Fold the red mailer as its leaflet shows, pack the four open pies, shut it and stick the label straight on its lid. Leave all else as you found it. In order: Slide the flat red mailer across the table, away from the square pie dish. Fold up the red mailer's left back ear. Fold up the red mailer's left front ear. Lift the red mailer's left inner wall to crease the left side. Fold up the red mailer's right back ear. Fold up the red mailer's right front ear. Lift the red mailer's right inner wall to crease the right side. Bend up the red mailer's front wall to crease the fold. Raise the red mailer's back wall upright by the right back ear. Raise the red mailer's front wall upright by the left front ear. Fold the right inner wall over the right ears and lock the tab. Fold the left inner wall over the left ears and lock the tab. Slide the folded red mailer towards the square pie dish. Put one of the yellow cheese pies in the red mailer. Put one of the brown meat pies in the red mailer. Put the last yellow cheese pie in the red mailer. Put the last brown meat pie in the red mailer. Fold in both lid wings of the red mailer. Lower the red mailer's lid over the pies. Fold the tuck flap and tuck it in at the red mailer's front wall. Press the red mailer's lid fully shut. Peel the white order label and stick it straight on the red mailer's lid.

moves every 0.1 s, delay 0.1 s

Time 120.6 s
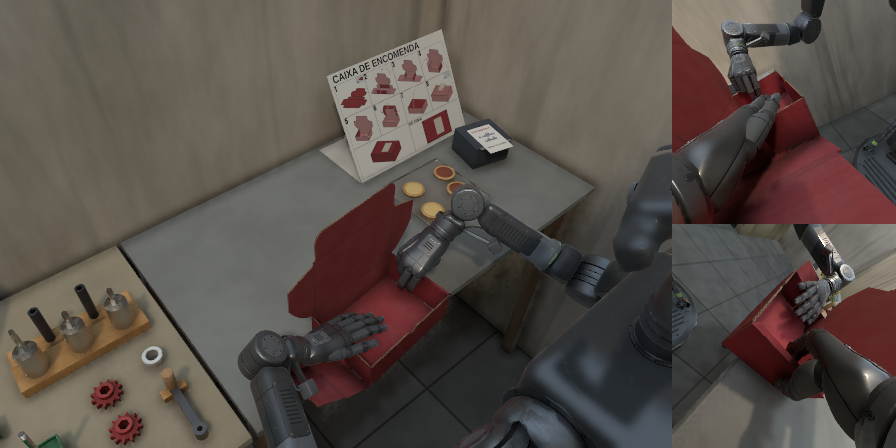C545 R540739444477597512431493428005t510531624i522551622m506551620r490544556l478542551e629717424 L505747398540592506429535439027t548394574i527357596m504347602r483355597l460377585e494719313

Ri499497499
hold
hold
R502518505
R502521505
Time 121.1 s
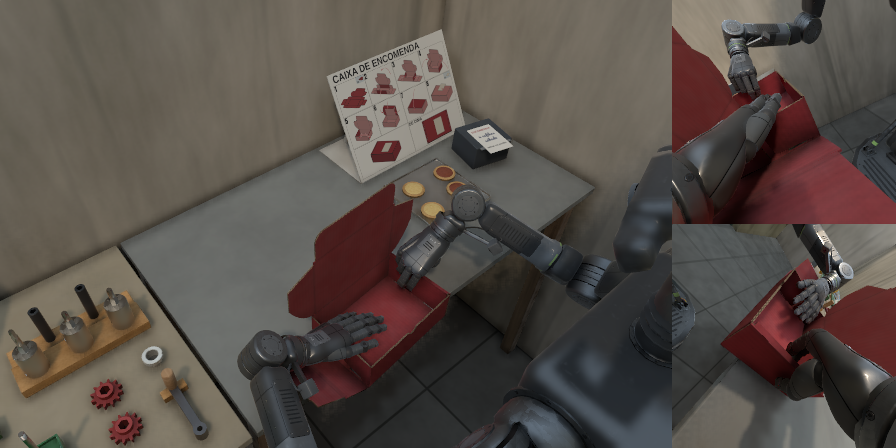C545 R540739444477596513431493428005t511531624i522551622m506551621r490544556l478542551e629717424 L505747398540592506429535439028t550394574i527357596m504347602r483355597l460377585e494719313

hold
Lt501501501
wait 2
R503521504t506525491i501500500m500501501
R503520503t506520494i501502501m500503502
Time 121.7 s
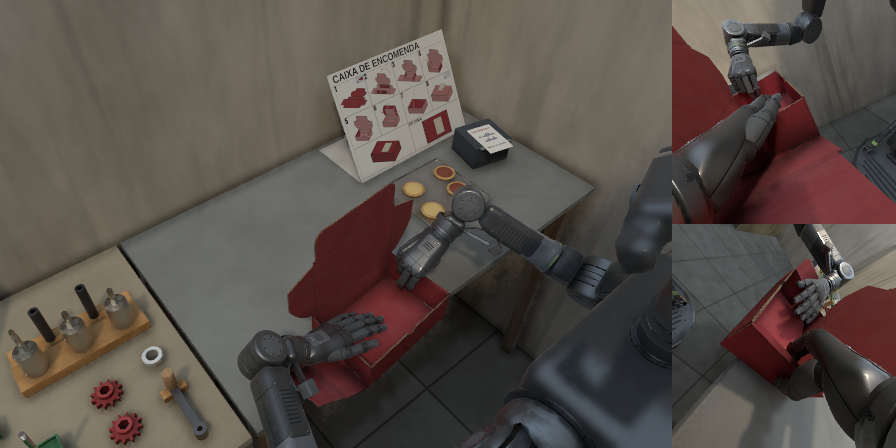C545 R540739444477596514431493428005t511531624i522551622m506551620r490544555l478542551e629717424 L505747398540592506429535439028t550395575i527357596m504347602r483355597l460377585e494719314

R503520502t505517495i501504501m500504502
Rt505515496i500504501m500504501
Rt505513496i500504501m500504501
Rt505512497i500503501m500503501 Lt499500500
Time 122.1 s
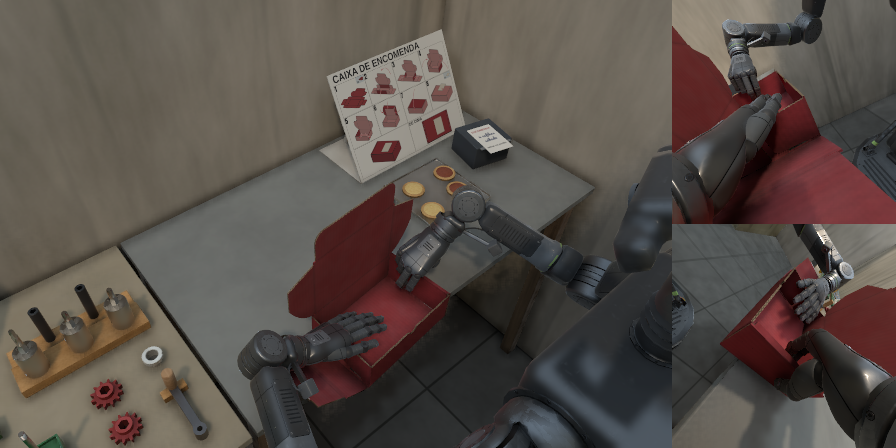C545 R540740444477596513430493429011t511529625i523555623m506555622r490544555l478542551e629717424 L505747398540592506429535439028t550395575i527357596m504347602r483355597l460377585e494719313

Rt504511497i500502501m500502501
R504519502t504511498i500502501m500502501
Rt504511498r500499502l501499500
Rt504511498r500499503l501499501
R500501502500500500500 L500500502500500500500
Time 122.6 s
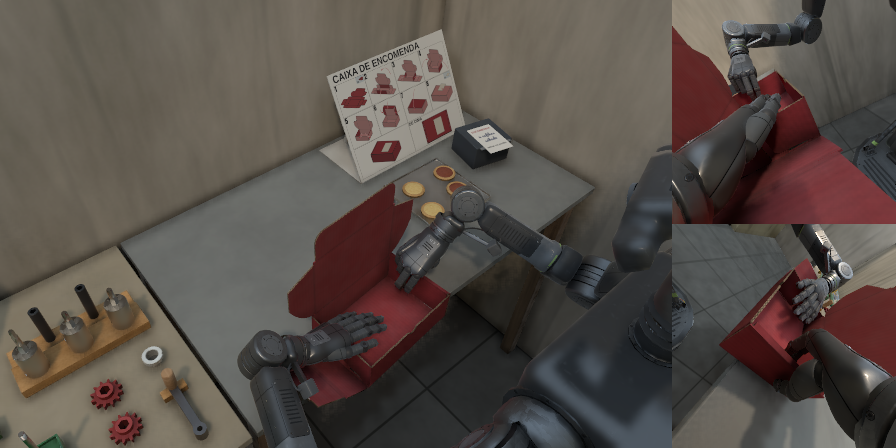C545 R539740443477596512430492429016t512528625i523558624m506559624r490543554l478541551e629717424 L505747398540592506429535439028t549394574i527357596m504347602r483355597l460377585e494719313

Lt500499500
L500501502
hold
Lt499500500
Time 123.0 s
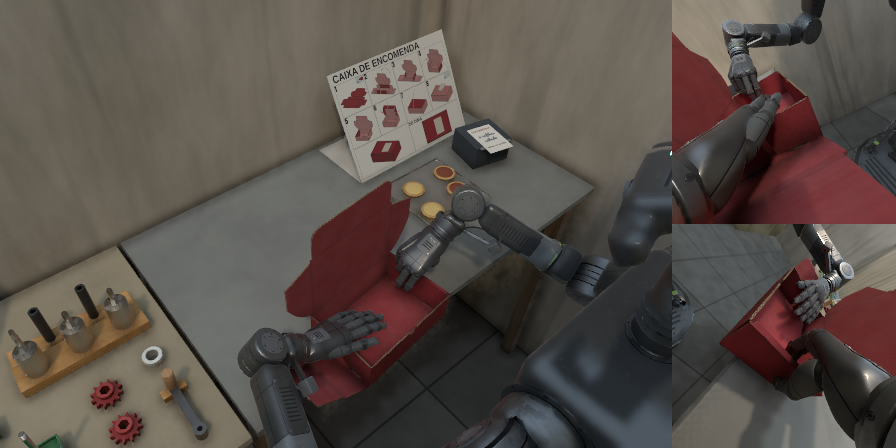C545 R539739444476596514430493429013t515531625i523558624m506559624r490543556l478541552e629717424 L505747399539592507429535439027t550394574i527357596m504347602r483355597l460377585e494719313

R500503500t501508498 Lt500501500
R501507500497500499500r500499502 Lt501501500
R504516500495500497500l501500501 Lt505502501
R506521499494501496500t501508498 Lt506502501
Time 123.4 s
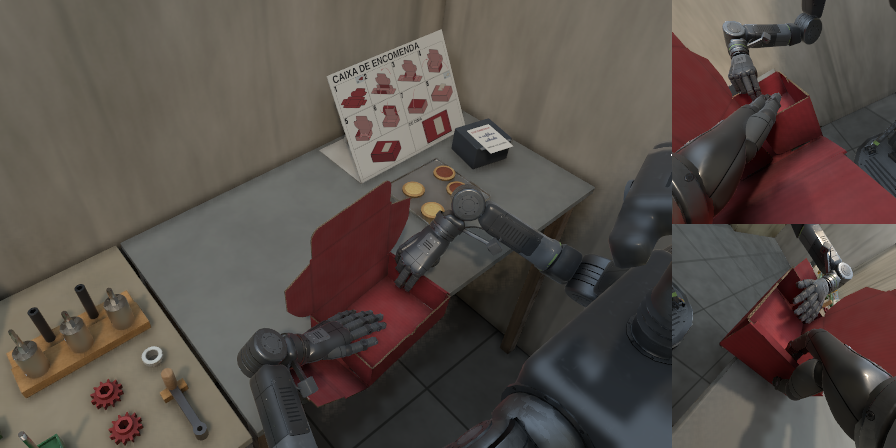C545 R539739444476596512430491429013t514530625i523558624m506559624r490544556l478541552e629717424 L505747399539592507429535439028t551395574i527357596m504347602r483355597l460377585e494719313

R506521500495501496500 Lt505502501
Lt503502501
Lt503502501
Lt502501501
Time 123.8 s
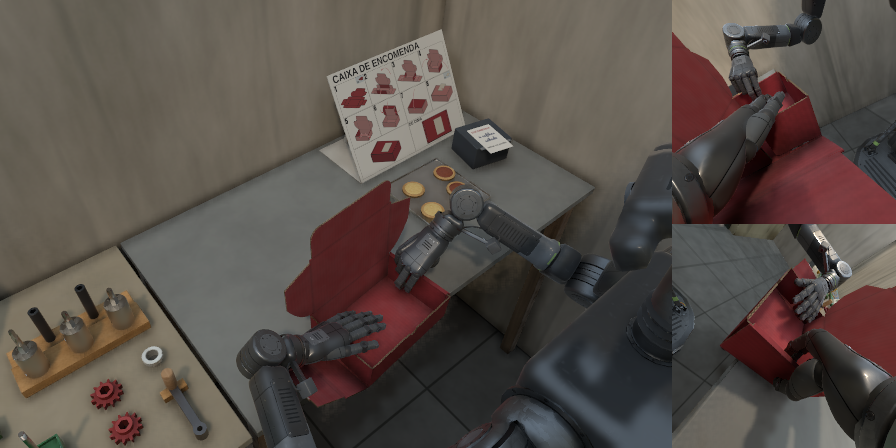C545 R540740444478597510430491429014t513529625i523558624m506559624r490544556l479541553e629717424 L505747399540592507429535439030t556397575i527357596m504347602r483355597l460377585e494719313

hold
hold
Lt501500500
Lt500500499
hold
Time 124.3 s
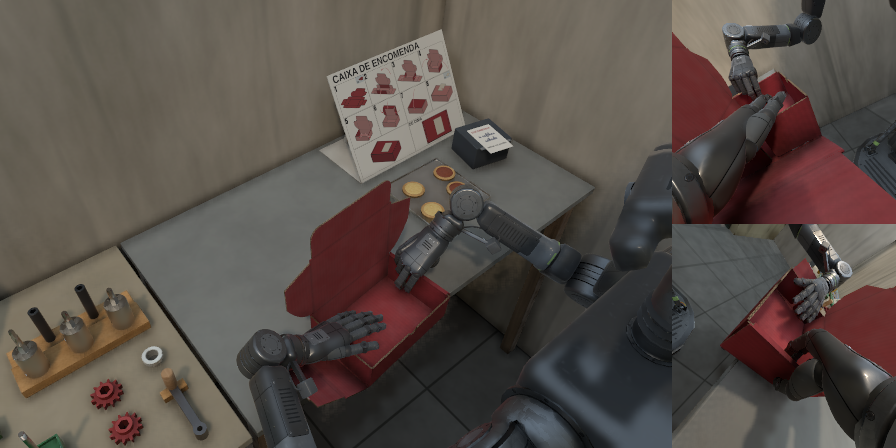C545 R540740444478597510430491429014t513530625i523558624m506559624r490544556l479541553e629717424 L505747399539592507429535439031t558397575i527357596m504347602r483355597l460377585e494719313

Lt498499500
Lt494497500
Lt495498500
Lt498499500
hold
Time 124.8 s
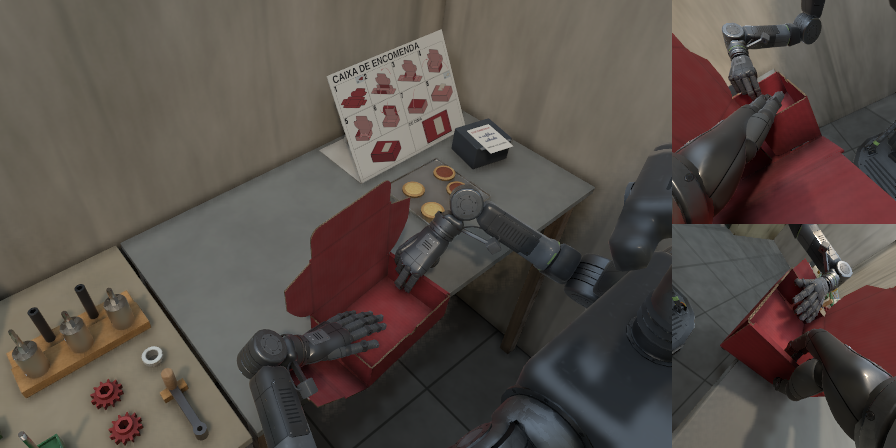C545 R540740444478597510430491429014t513530625i523558624m506559624r490544556l479541553e629717424 L505747399539592507429535439029t555395574i527357596m504347602r483355597l460377585e494719313

Lt502501501
Lt502501501
Lt502501501
Lt502501500
Lt502501500
hold
Lt499500500
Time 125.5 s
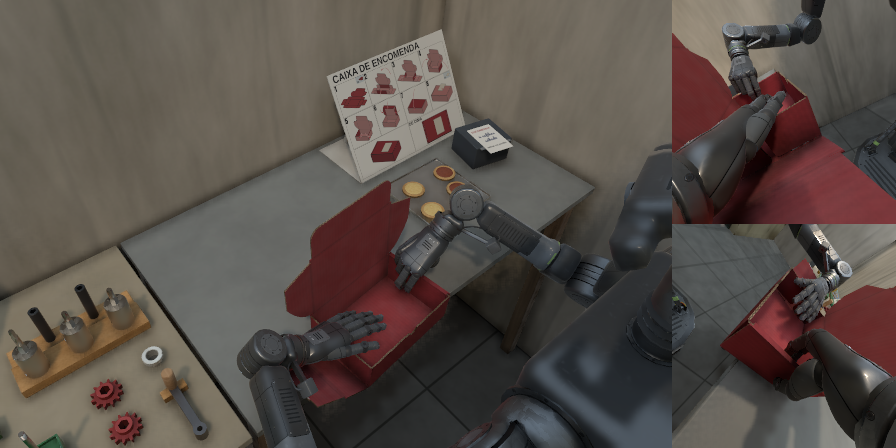C545 R540740444478597510430491429014t513530625i523558624m506559624r490544556l479541553e629717424 L505747399539592507429535439030t558397574i527357596m504347602r483355597l460377585e494719313

hold
Lt498499500
hold
Lt499499500
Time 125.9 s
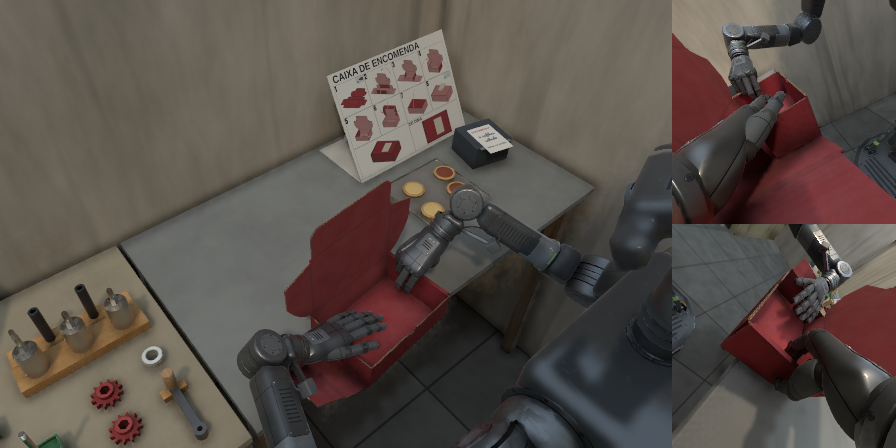C545 R540740444478597510430491429014t513530625i523558624m506559624r490544556l479541553e629717424 L505747399539592507429535439030t556396574i527357596m504347602r483355597l460377585e494719313

hold
hold
Lt498500500
Lt500501501
Lt500500501
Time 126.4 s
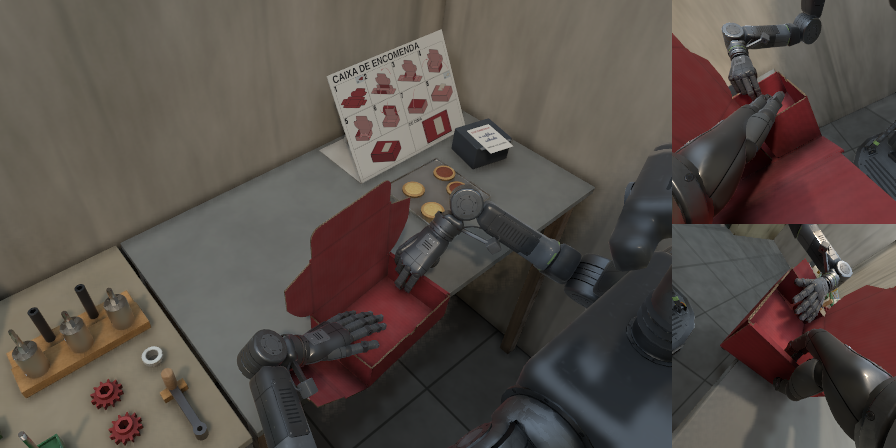C545 R540740444478597510430491429014t513530625i523558624m506559624r490544556l479541553e629717424 L505747399539592507429535439029t554396574i527357596m504347602r483355597l460377585e494719313

Lt499500500
Lt499500500
Rt502510498r500498503 L501501501t499500500
R505515501498501496500t503514496i500498499m500498499r500499502 L501494501
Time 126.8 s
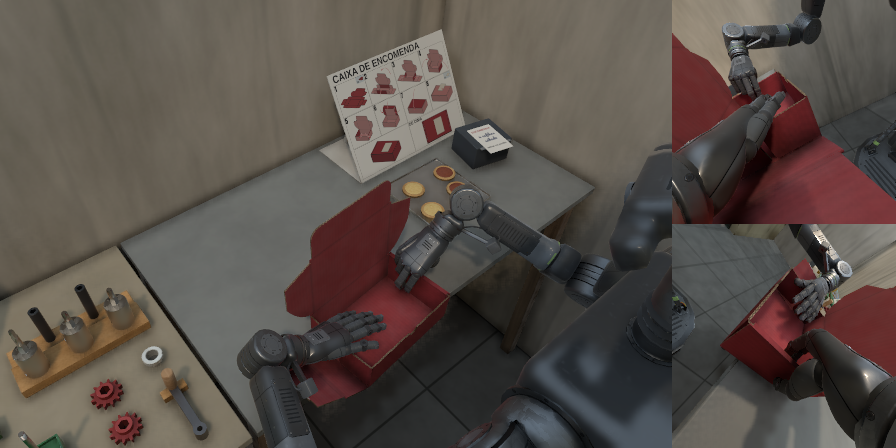C545 R540740444478597510430491429014t513530625i523558624m506559624r490544556l479541553e629717424 L505747399539592507429535439030t556397574i527357596m504347602r483355597l460377585e494719313

R505510501500501495500t503516496i500497499m500497499r500499501l500500499 L500486500t499499500
R505506501501502494500r500499500 L497476494499498500500
R504502499501502494500 L494469487499496500500t502500500
R502501498501501496500t502513496i500499500m500499500r500500501l500501499 L492465480500494500500t501500500
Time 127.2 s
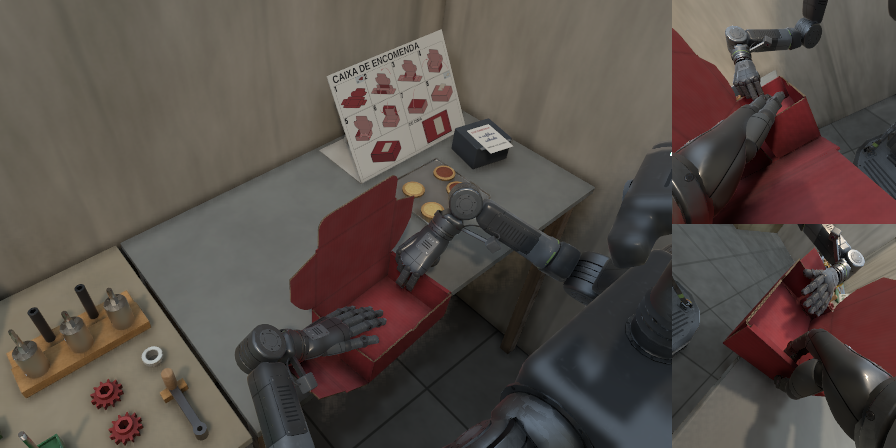C545 R541740445484598513428498431007t514534624i523556624m506556623r490543555l478541552e629716425 L504739397539592507430534437029t556396575i527357596m504347602r483355597l460377585e492717310

Ri500497500m500498500 L491463477500494500500t501500500
Ri500497499 L491462475500493500500
L491462476500493500500t501500500
Rm500498499r500499500 L491462476500493499500t499500500
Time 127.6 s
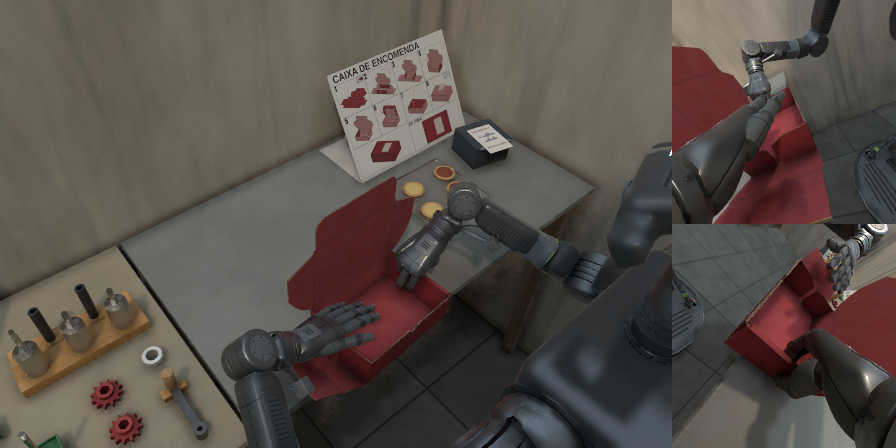C545 R541740444486598514428500431006t514535624i523556624m506556624r490544556l478542551e628716426 L500724387538592511436534431030t557397574i527357596m504347602r483355597l460377585e488714300

Ri499497499 L492465478500494499500
L495478485
L498491494499499500500
hold
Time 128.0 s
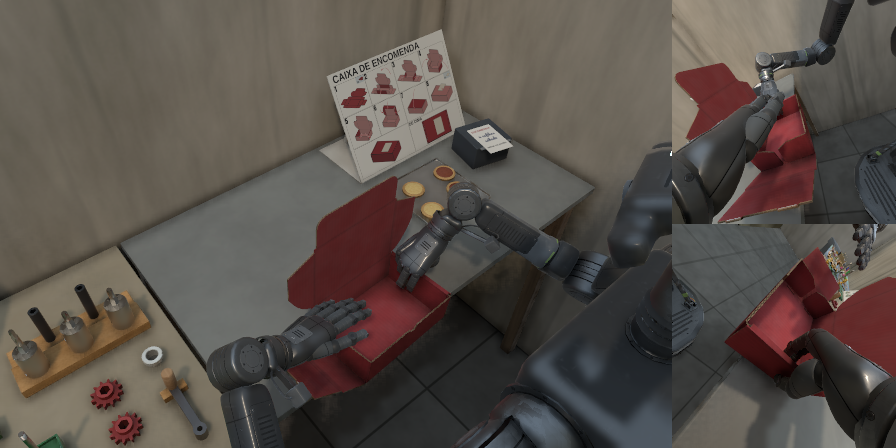C545 R541740444486598514428499431006t514535624i523556624m506556623r490544556l478542551e628716426 L498715381538592513441535427030t556396574i527357596m504347602r483355597l460377585e486712294

hold
hold
Rt502511497
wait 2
L502500501
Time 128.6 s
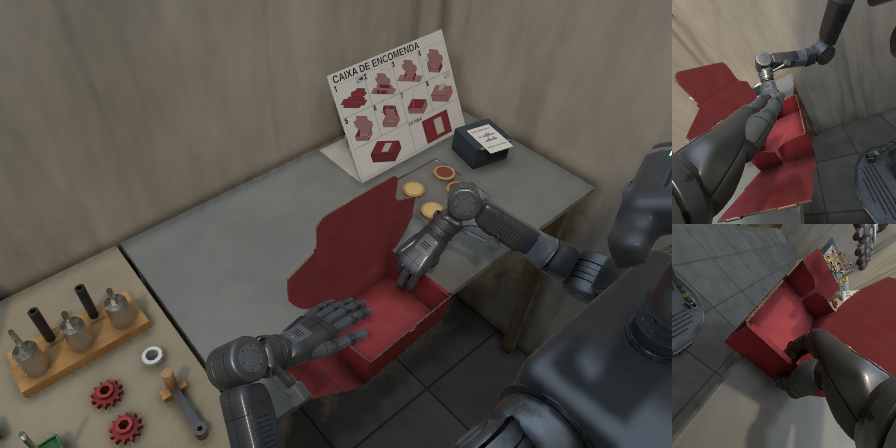C545 R541740444486598514428499431006t514535624i523556624m506556623r490544555l478542551e628716426 L497715381538592512441534427030t556396574i527357596m504347602r483355597l460377585e486711295

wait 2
L500499500
hold
Lt503501501i500502503
Rm500498499 Lt518518511i499510511m501507506r500509508l500501502
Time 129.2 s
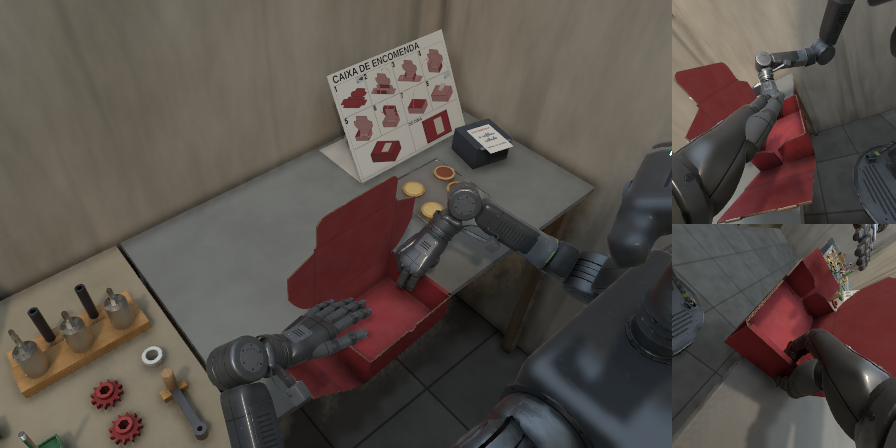C545 R541740444486598514428499431006t514535624i523556624m506556623r490544555l478542551e628716426 L498715382538592512441534427030t556397575i527357597m504347602r483355597l460377585e486711295

Lt521547530i498519519m501518515r502547523l502518514
Lt501576544i497528521m502534520r505590506l511562515
Rt501511497 Lt458592541i498526517m502533516r507591467l518580485
Lt445573524m501526510r506558450l514561462
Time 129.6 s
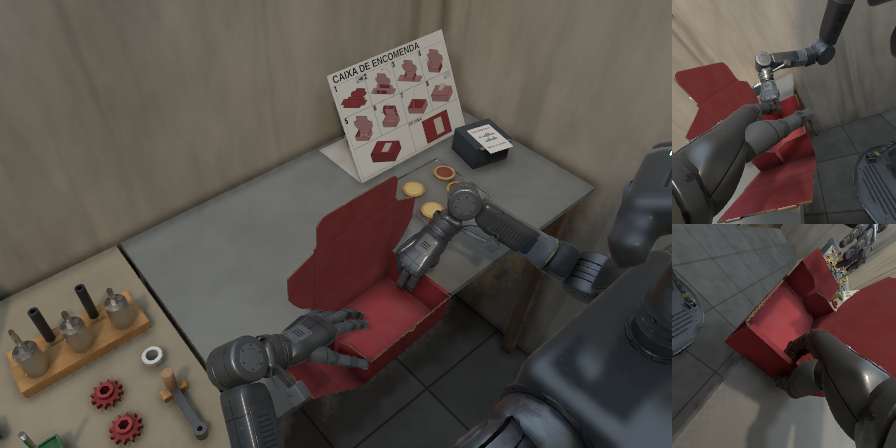C545 R541740444486598514428499431006t514535624i523556624m506556623r490544555l478542551e628716426 L498715382538592512441534427071t565466618i524384619m506378622r487442607l468437601e486711295

Lt453543506i499511505m500516504l511525460
Lt477520497m500509501l505503481
Lt489509497i500503501r500501494l502500494
R501502500498500501500t502514495i499495498m500496498 L498499499502499500500t495502499i500503501m500504500r500500496l501500498
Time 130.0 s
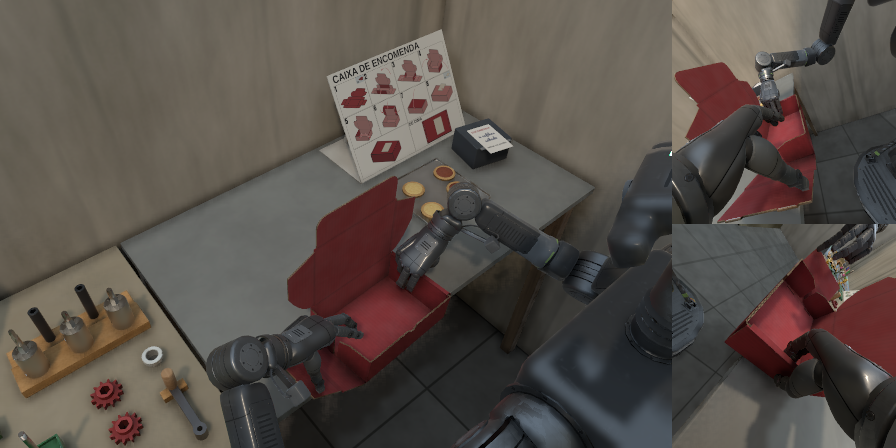C545 R541740444486598514428499431006t514535624i523556624m506556623r490543555l478542551e628716426 L498715382538592512441534427096t518511623i523394624m506394625r490460569l479461561e486711295

R501504499497501502500t502515495 L492499496505498501500
R501505499496502503500t502516494i499494498m500495498 L488498493508497502500t499496501i500504501m500501500
R500506499496502504500 L485498492509497502500t500492502i500505501m500502500r500500499l500500499
R500507499496501503500t502517494 L485498493509497502500t500496501i500503500
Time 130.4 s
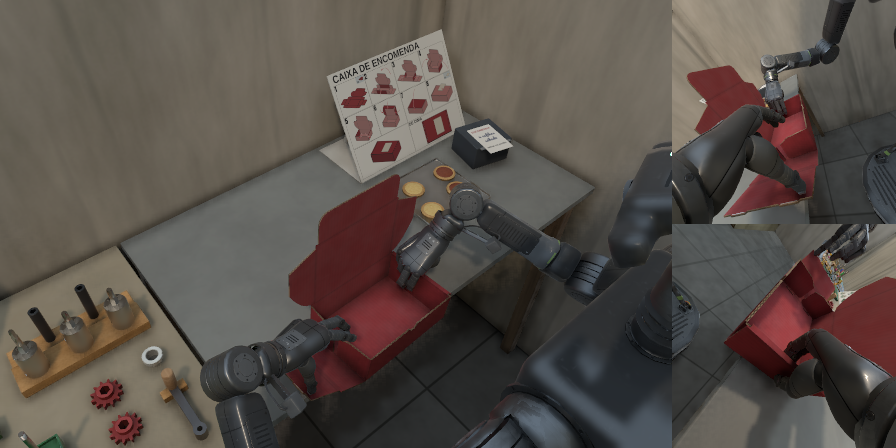C545 R541740444482598511427494432005t514534624i522555624m506554623r490544555l478542551e629717424 L493714380536591522442540429095t515508624i524399625m506396625r490460567l479461560e488712291

L485499494509497501500t500497500i500503500m500505500
Ri500496499m500497499 L485499494509497501500t500499500i500504500m500505500
L485499494509498502500i500503500m500505500
L485498494509498502500i500504500m500505500
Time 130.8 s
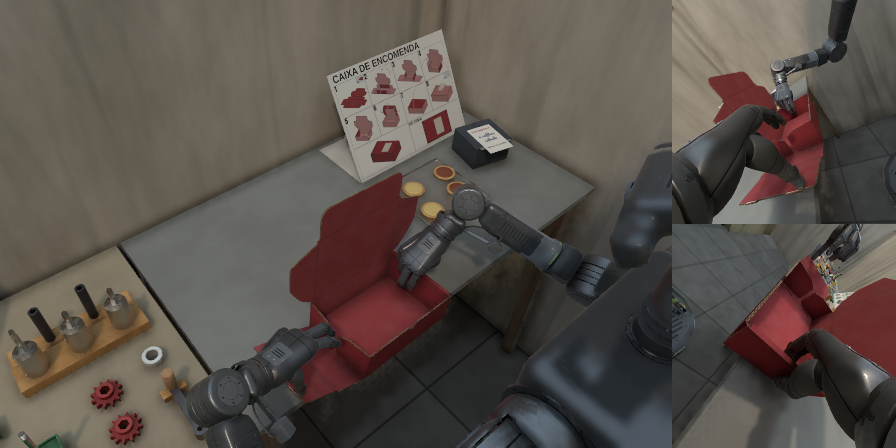C545 R541740444480598510427492433005t514534624i523554624m506554623r490544555l478542551e629717424 L487714377533588534444548432087t515504625i523404625m506402625r490460566l479461559e491713286

L485498494508497502500t500499500i500503500m500505500
L485500494508497501500t500505499i500505500m500505500
L485502494509497501500t500503499i500501500m500501500
L485504494509497502500t500496501i500503500m500503500r500500499
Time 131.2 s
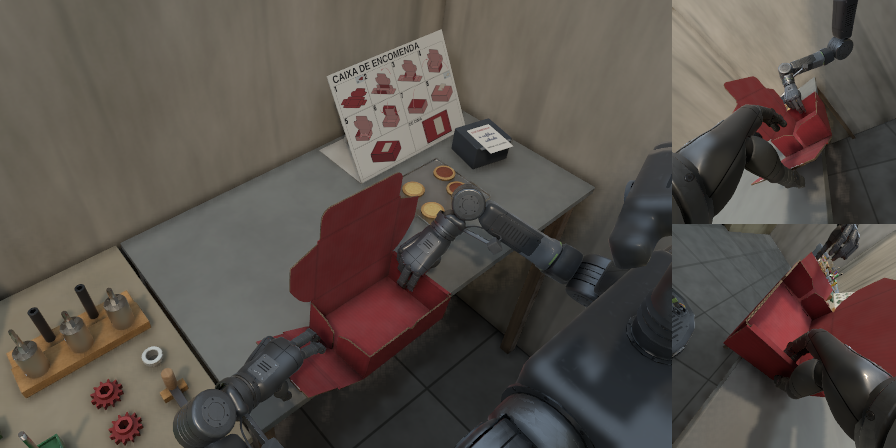C545 R541740444480598510427492433005t514534624i523554624m507554623r490544555l478542551e630717424 L481714375530584546446555436084t515507625i523408625m506407625r490460566l479461559e494715283

L486506494509497502500t500498500r500499500
L485507494508497502500t500494500i500505500m500505500r500500501
L485508494508498501500t500492499i500505500m500505500r500500501
L485508495509498501500t500491499i500505500m500505500
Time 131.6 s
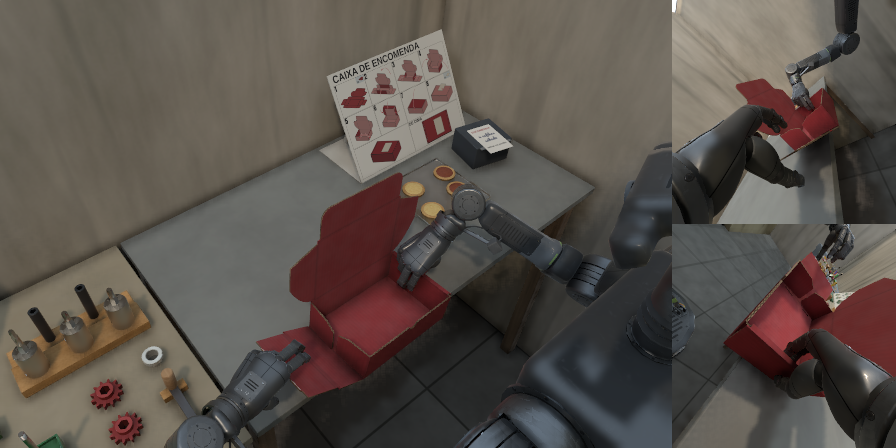C545 R541740444480598510427492433005t514534624i523554624m507554623r490544555l478542551e630717424 L475716373526578557447561441073t515500625i523412625m506411625r490460566l479461559e498717282

L485509495509497501500t500491499i500505500m500505500
L485508494509497502500t500491500i500505500m500505500
L485508494508497502500t500495500i500504500m500505500
L485508494508497502500t500495500i500505500m500505500
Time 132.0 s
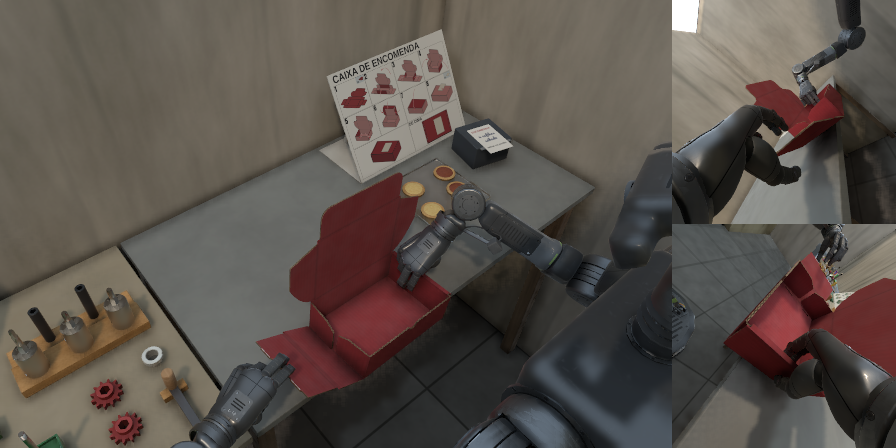C545 R541740444480598510427492433005t514534624i523554624m507554623r490544555l478542551e630717424 L469719370522571567448567447056t515489624i523418625m506417625r490460566l479461559e501719283

L485508494509497502500t500496500m500505500
L488509496507498501500t500496500i500505500m500505500
L493511499504499501500t500496500m500504500
L498513501502499501500t500496500i500505500m500505500
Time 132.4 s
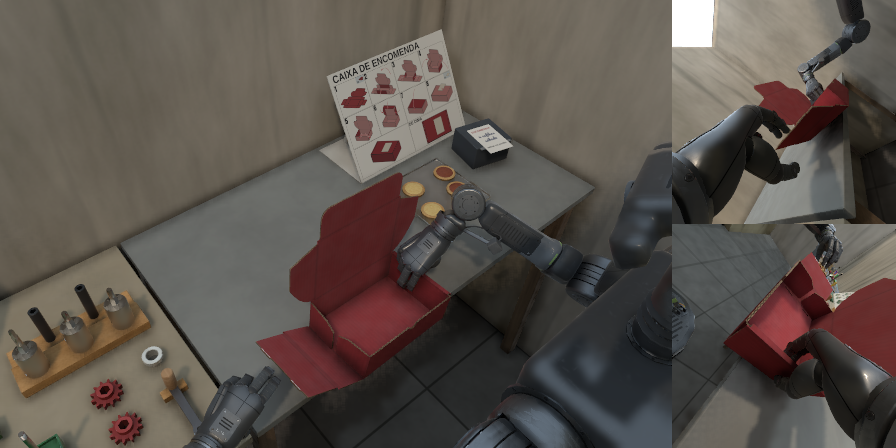C545 R541740444480598510427492433005t514534624i523554624m507554623r490544555l478542551e630717424 L464723369519564574448571452047t515485624i523423625m506423625r490460566l479461559e503721284

L501515502t500496500
L502515502t500496500i500505500m500505500
L502515503t500496500
L501515503t500496500i500505500m500505500
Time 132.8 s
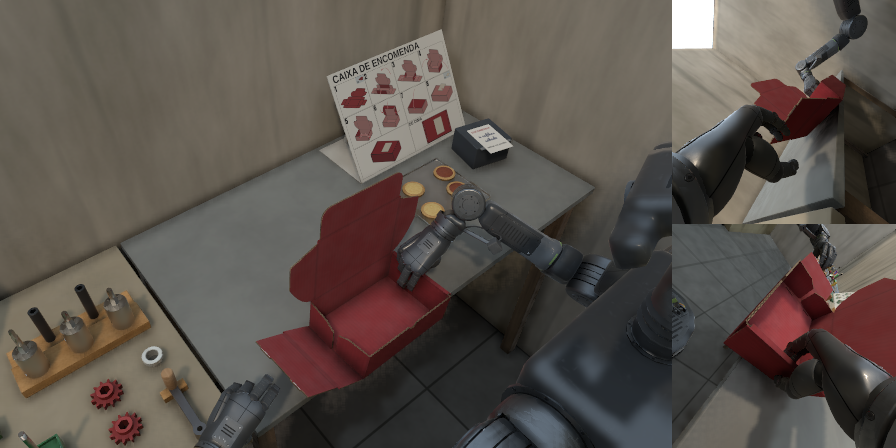C545 R541740444480598510427492433005t514534624i523554624m507554623r490544555l478542551e630717424 L465729369518564575448571452037t515480624i523428625m506428625r490460566l479461559e505722285

L501515503t500496500
L502515502t500496500i500505500m500505500
L502515502t500496500
L503515507t500496500i500503500m500503500
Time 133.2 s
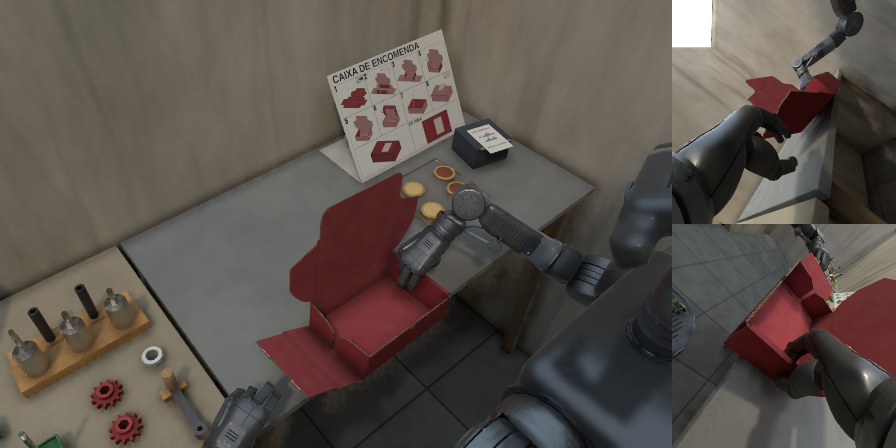C545 R541740444480598510427492433005t514534624i523554624m507554623r490544555l478542551e630717424 L465735370518564575448571452027t515476624i523433625m506434625r490460566l479461559e506723286

L506513517t500498500i500501500m500501500
L506510519t500495499i500503499m500503499r500500499
L504504513t499498500i500501500m501500500
L501501504t500496499i500502499m500502499
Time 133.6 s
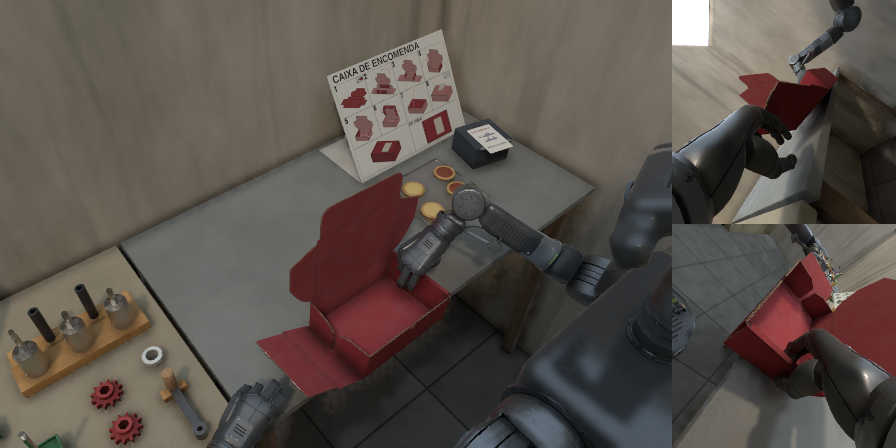C545 R541740444480598510427492433005t514534624i523554624m507554623r490544555l478542551e630717424 L467739375518564575448571452021t515471624i523436625m506436625r490460566l479461559e507724290

Rt503518494i499496498 Lt500492498i500504499m500504499r500500498l500499498
Lt500500501i500499500m500499500r500500501l500500501
Lt500502501m500498501r500500501
Rm499497499 Ll500500501
